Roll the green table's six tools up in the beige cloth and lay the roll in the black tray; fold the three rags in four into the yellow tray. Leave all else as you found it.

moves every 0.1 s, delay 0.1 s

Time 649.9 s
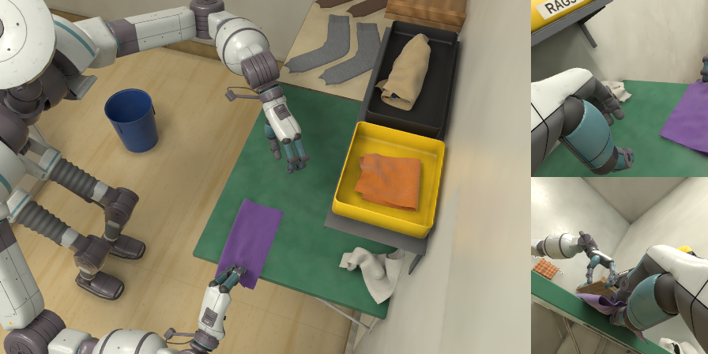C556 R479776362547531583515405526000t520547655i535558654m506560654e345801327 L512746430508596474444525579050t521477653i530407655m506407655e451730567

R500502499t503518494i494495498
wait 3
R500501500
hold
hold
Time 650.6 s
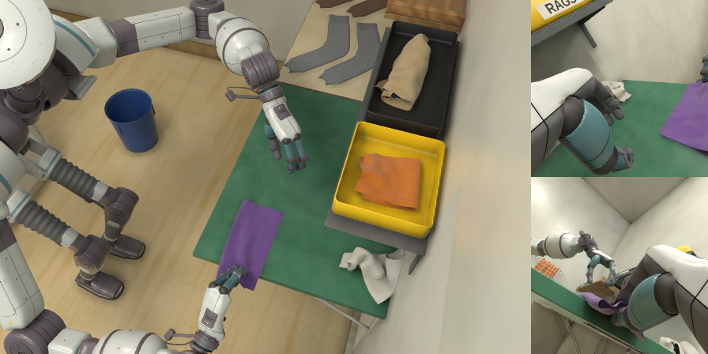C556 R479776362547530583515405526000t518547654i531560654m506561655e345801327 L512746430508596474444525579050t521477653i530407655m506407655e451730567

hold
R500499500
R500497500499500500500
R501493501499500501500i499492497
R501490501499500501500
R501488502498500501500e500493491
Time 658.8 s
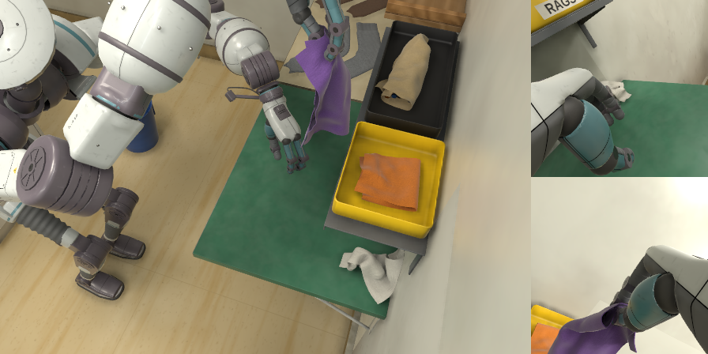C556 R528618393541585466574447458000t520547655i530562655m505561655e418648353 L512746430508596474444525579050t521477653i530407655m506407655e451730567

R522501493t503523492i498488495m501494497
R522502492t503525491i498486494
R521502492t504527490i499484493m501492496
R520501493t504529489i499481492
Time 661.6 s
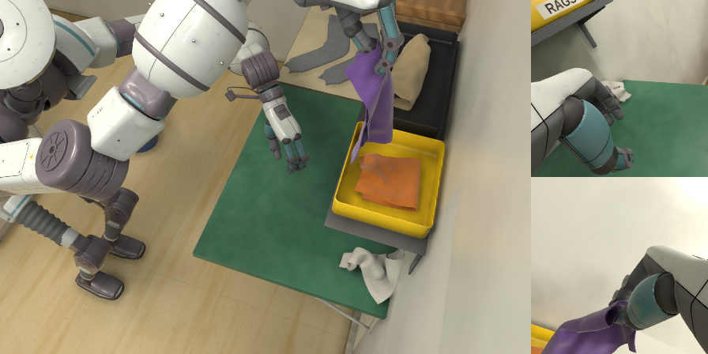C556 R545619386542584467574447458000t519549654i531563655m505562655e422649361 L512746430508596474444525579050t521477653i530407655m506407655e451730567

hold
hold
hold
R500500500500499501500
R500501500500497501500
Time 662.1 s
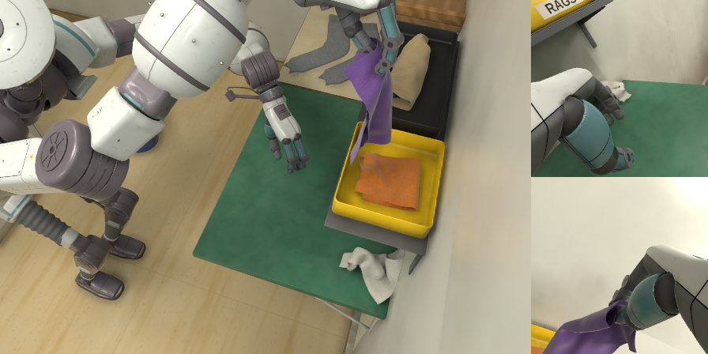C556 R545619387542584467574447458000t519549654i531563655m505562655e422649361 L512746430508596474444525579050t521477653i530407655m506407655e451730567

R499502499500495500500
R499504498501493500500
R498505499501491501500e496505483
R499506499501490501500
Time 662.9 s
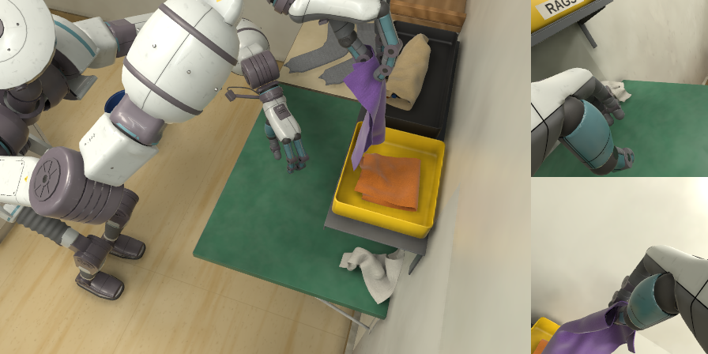C556 R544622387547586478582449476000t519548654i531562655m505561655e420656348 L512746430508596474444526579050t521477653i530407655m506407655e451730567

R499508499501489500500t503518494i498489496
R499509499501491500500t504516495i499489496
R500509499501493501500t504518494
R500508500501495501500t504517495
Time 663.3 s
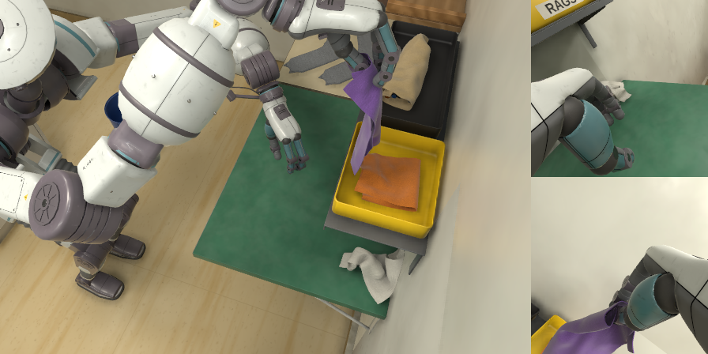C556 R544626386549586485585449487000t519548654i530563655m505562655e420661342 L512746430508596474444525579050t521477653i530407655m506407655e451730567

R501509500500497500500
R501509499500498500500
R502509499
R503510498e500505496
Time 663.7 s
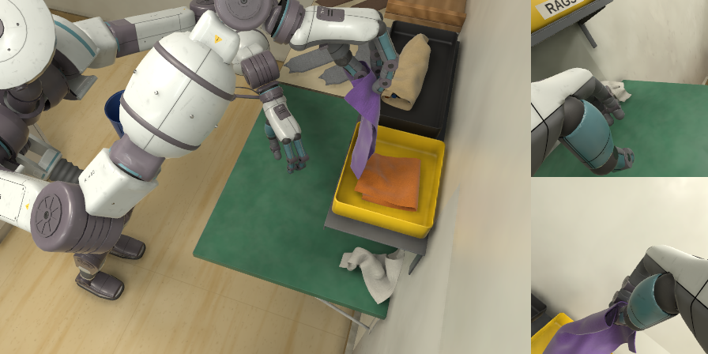C556 R544630386549586488586450491000t519549654i530563655m505562655e420664340 L512746430508596474444525579050t521477653i530407655m506407655e451730567

R504510499500499500500e499503496
R505510499
R506509498500500500500
R507509497500501500500
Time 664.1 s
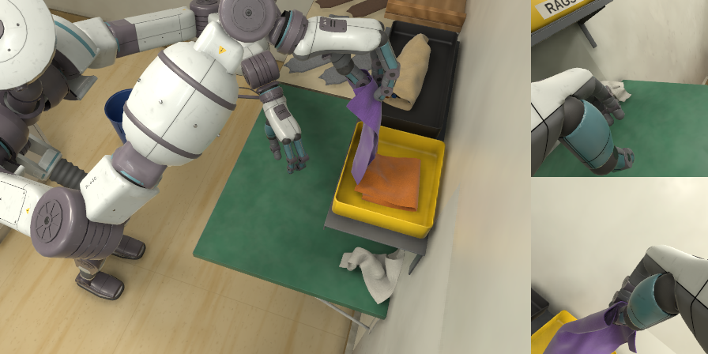C556 R546634386549586488586450492000t519549654i530563655m505562655e420666339 L512746430508596474444525579050t521477653i530407655m506407655e451730567

R507508498500502499500
R508509498500503499500
R509509498500504499500
R509509497500505499500
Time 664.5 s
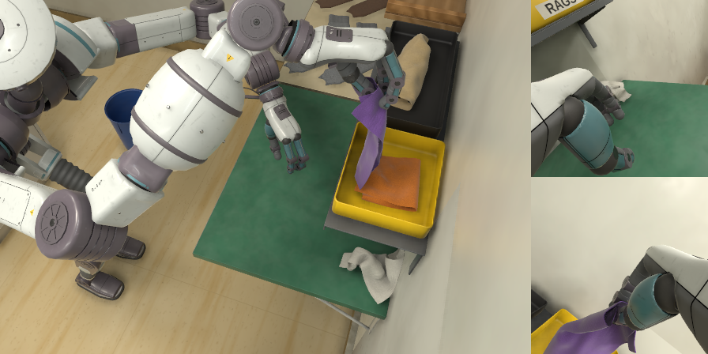C556 R549638385549586486585449489000t519549654i530563655m505562655e421668340 L512746430508596474444525579050t521477653i530407655m506407655e451730567

R509509498500505499500
R509508497500505499500
R506505498
hold
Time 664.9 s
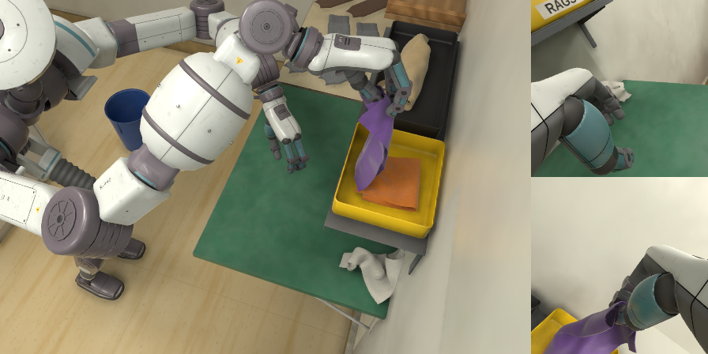C556 R553641383549585483584448483000t519549654i530563655m505562655e423669342 L512746430508596474444525579050t521477653i530407655m506407655e451730567

hold
hold
R500501500
R504504499500502500500
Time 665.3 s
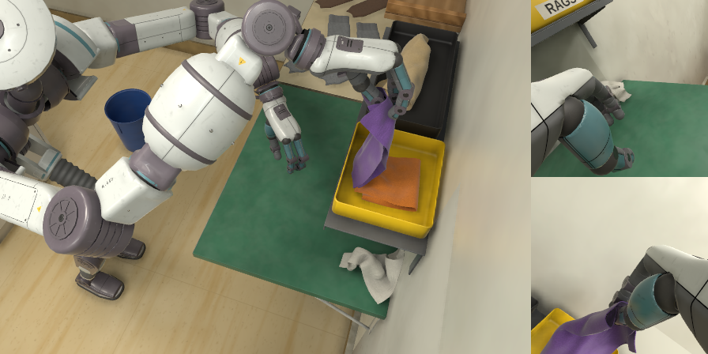C556 R553641383549585483584448483000t519548654i530563655m505562655e423669341 L512746430508596474444525579050t521477653i530407655m506407655e451730567

R507507498499504500500
R509509498499506500500
R509509499499506500500
R510509498499506500500
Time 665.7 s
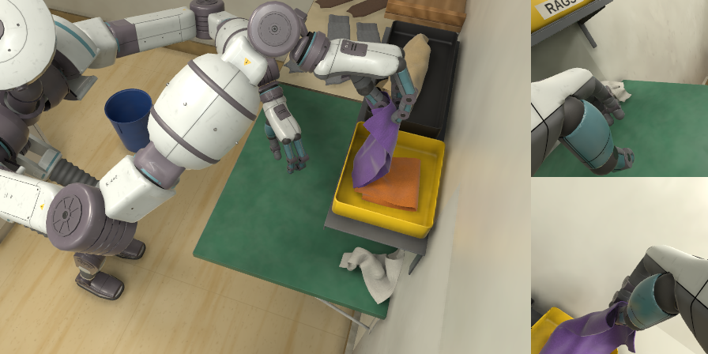C556 R556644382548585480583448478000t519548654i530563655m505562655e424669345 L512746430508596474444525579050t521477653i530407655m506407655e451730567

R510509497499506499500
R509510498499506499500
R509510498499506499500
R509509497500506500500
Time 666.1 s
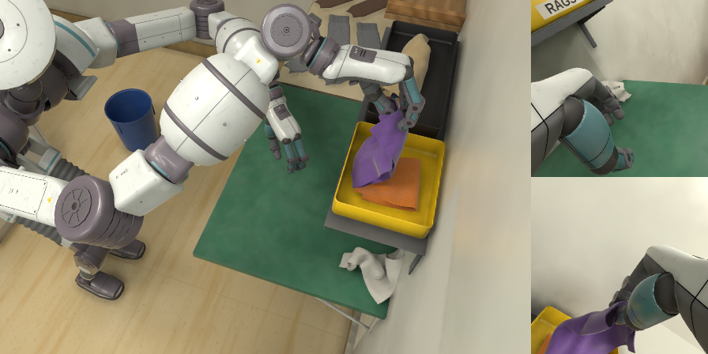C556 R560648381547584474580447471000t519548654i530563655m505562655e427670348 L512746430508596474444525579050t521477653i530407655m506407655e451730567

R509509497500505500500e504498509
R509509498499504500500
R509509498499504500500
R509510497500504500500
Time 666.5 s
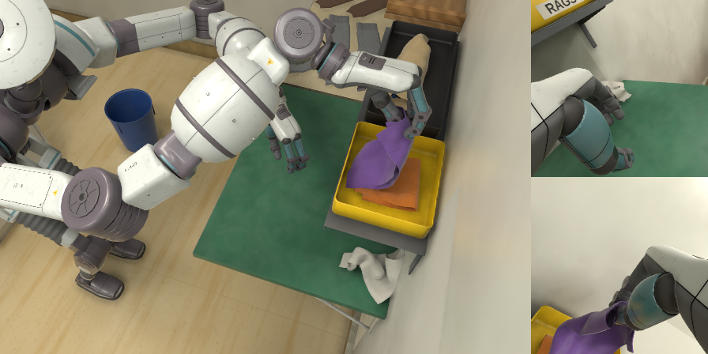C556 R564652380545584471578447467000t519548654i530563655m505562655e428670352 L512746430508596474444525579050t521477653i530407655m506407655e451730567

R510510497500504500500
R510510497500503500500
R509510497500503500500
R508509497500503499500
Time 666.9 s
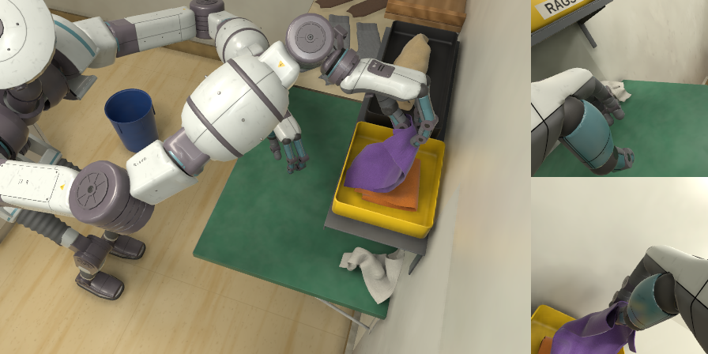C556 R568656378543585469576447462000t519548654i530563655m505562655e430671356 L512746430508596474444525579050t521477653i530407655m506407655e451730567

R508509498500502499500
R509510498500502500500
R508510497500502500500
R508510498
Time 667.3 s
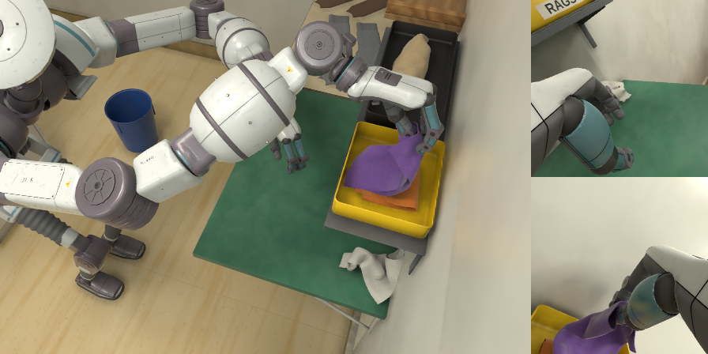C556 R571660377542585468575447460000t519548654i530563655m505562655e432673359 L512746430508596474444525579050t521477653i530407655m506407655e451730567

R507510498499501500500
R507511498
R506511498500501500500
R505509498
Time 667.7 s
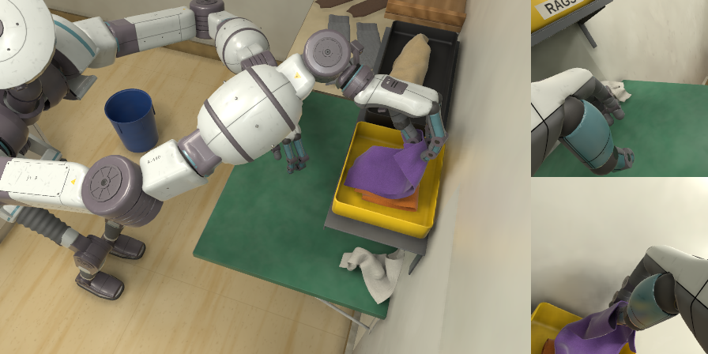C556 R574664376542584466574447459000t519548654i530563655m505562655e433675361 L512746430508596474444525579050t521477653i530407655m506407655e451730567

R504506499
R502503499
hold
hold
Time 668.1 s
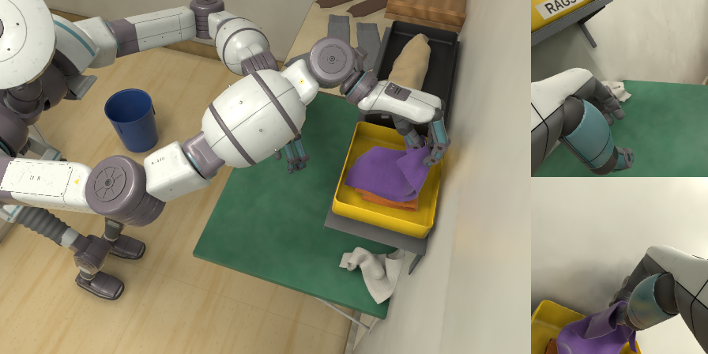C556 R575666376542585467574447459000t519548654i530563655m505562655e433676362 L512746430508596474444525579050t521477653i530407655m506407655e451730567

hold
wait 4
R500497500
R500494500
R500491500
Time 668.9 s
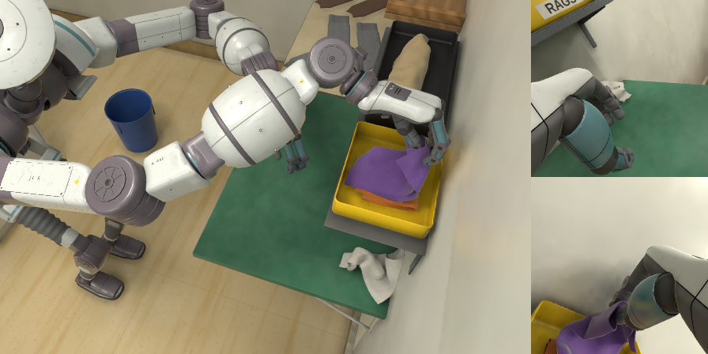C556 R575665376542584467574447458000t519548654i530563655m505562655e433675362 L512746430508596474444525579050t521477653i530407655m506407655e451730567

R500491500500499500500
R501490501500498499500e499492501
R501489501
R500487500500499499500
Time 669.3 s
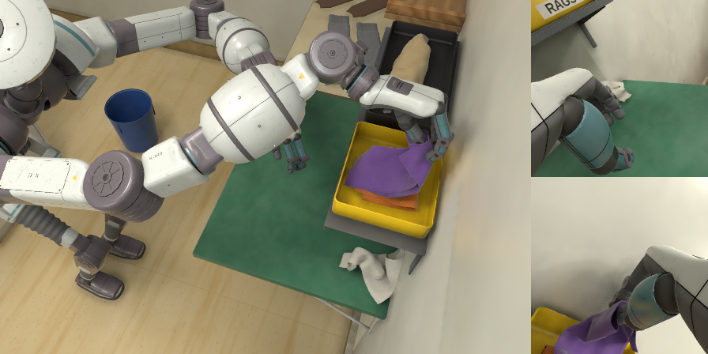C556 R576661376543584467574446460000t519548654i530563655m505562655e433673363 L512746430508596474444525579050t521477653i530407655m506407655e451730567

R500487500500498500500
R501487500
R501487500499499500500
R500488501499499499500
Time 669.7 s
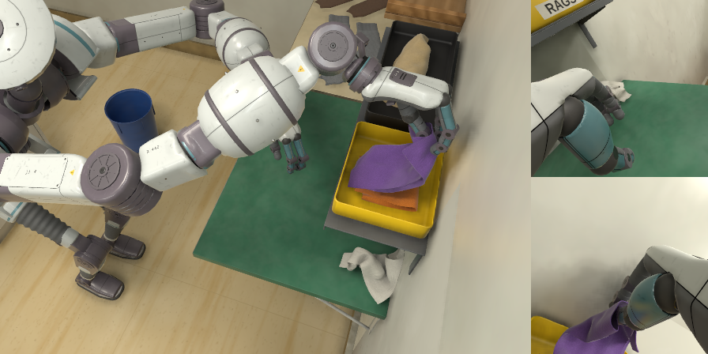C556 R576656376543584468575447461000t519548654i530563655m505562655e433670365 L512746430508596474444525579050t521477653i530407655m506407655e451730567

R500488500500498499500
R500489499
R501490499500499499500
R501492500
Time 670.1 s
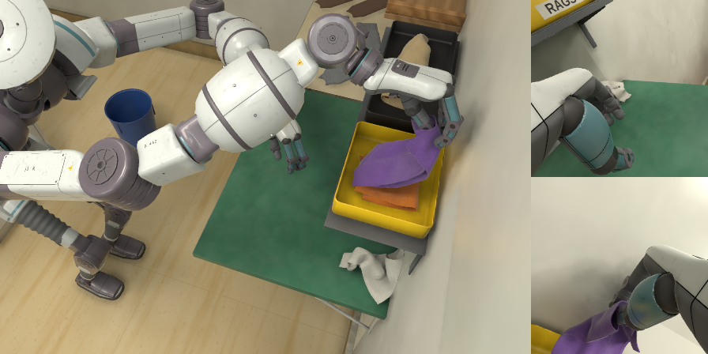C556 R576651376545584469575446463000t519548654i530563655m505562655e432668366 L512746430508596474444525579050t521477653i530407655m506407655e451730567

R501493501499499500500
R500496501
R500498500
hold
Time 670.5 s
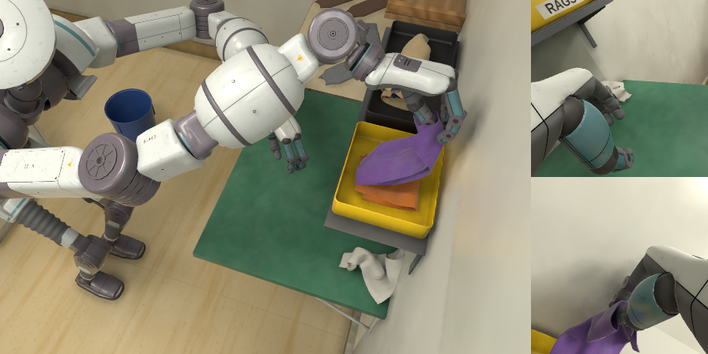C556 R576649376545583468576445464000t519548654i530563655m505562655e432667368 L512746430508596474444525579050t521477653i530407655m506407655e451730567

hold
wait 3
R500498500500499500500
R500496500500498500500
R499494500500496499500
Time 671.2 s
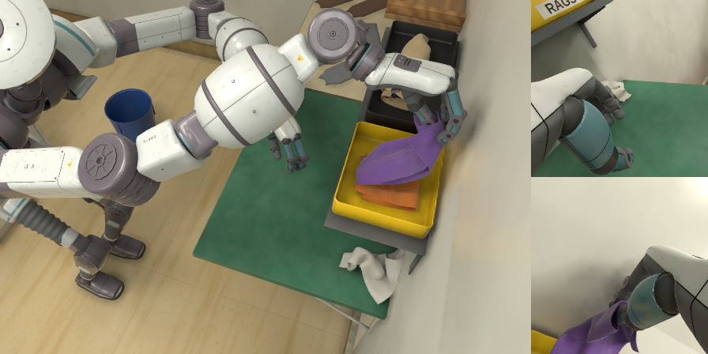C556 R576649376545583469576445465000t519548654i530563655m505562655e432666367 L512746430508596474444525579050t521477653i530407655m506407655e451730567

R499493500500496499500
R500492498500496499500
R500492499500495500500
R500492500500495500500
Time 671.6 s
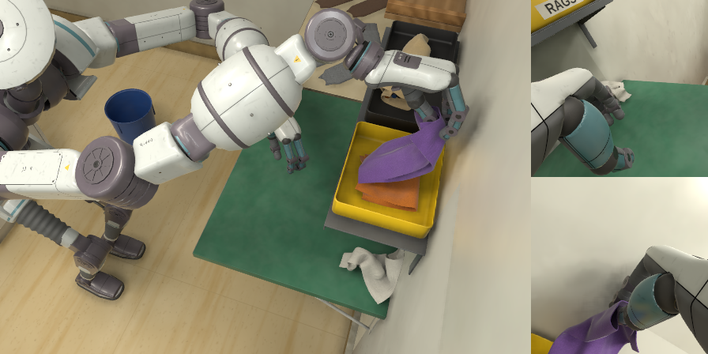C556 R576646376548583471577444469000t519548654i530563655m505562655e431666365 L512746430508596474444525579050t521477653i530407655m506407655e451730567

R500493500500496499500
R500494499500496499500
R500495499
R500497500500498500500
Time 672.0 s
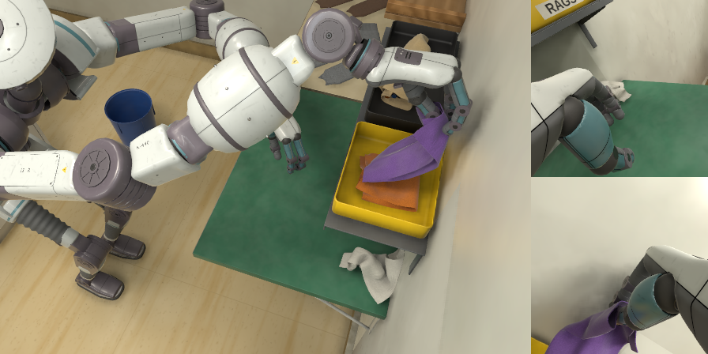C556 R576643376550583474579444474000t519548654i530563655m505562655e431666364 L512746430508596474444525579050t521477653i530407655m506407655e451730567

hold
hold
hold
hold
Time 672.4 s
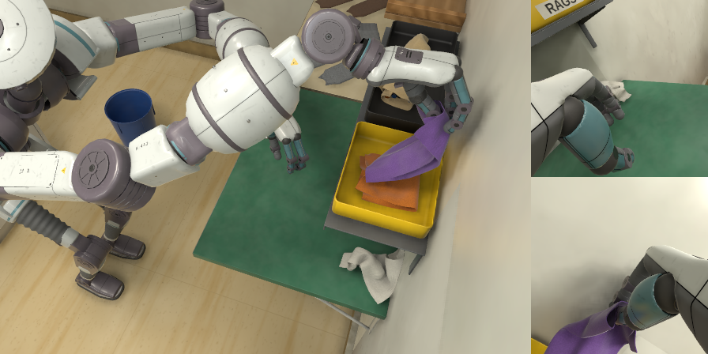C556 R576642376550583475579444475000t519548654i530563655m505562655e431666364 L512746430508596474444525579050t521477653i530407655m506407655e451730567

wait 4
R499499501
R498498501
R496496501
R493495502e497495494
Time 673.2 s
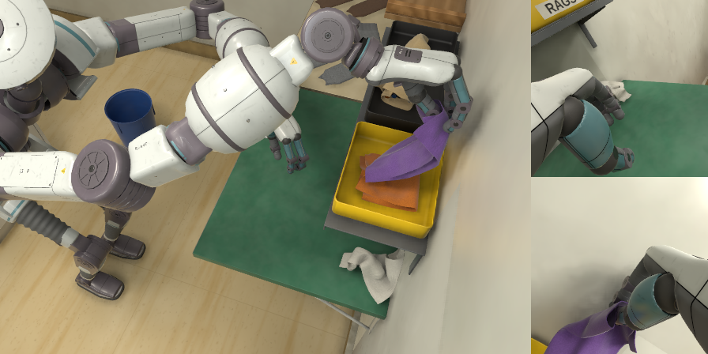C556 R576642376550583475579444475000t519548654i530563655m505562655e430665363 L512746430508596474444525579050t521477653i530407655m506407655e451730567

R491493503
R490492502501500501500
R490492503
R490492504
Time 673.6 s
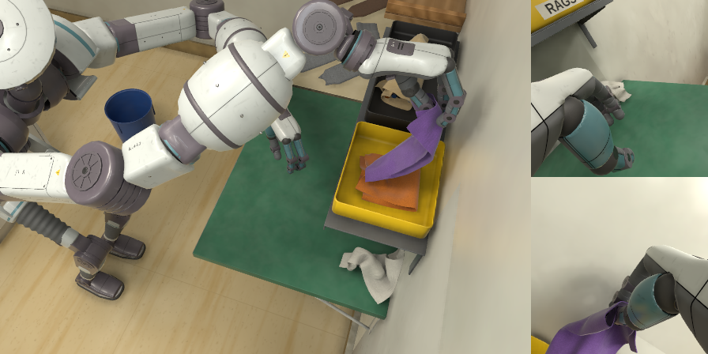C556 R571639377550583475579445475000t519548654i530563655m505562655e429663360 L512746430508596474444526579050t521477653i530407655m506407655e451730567

R489492504500500501500
R489491503
R488489503
R488488504500500501500
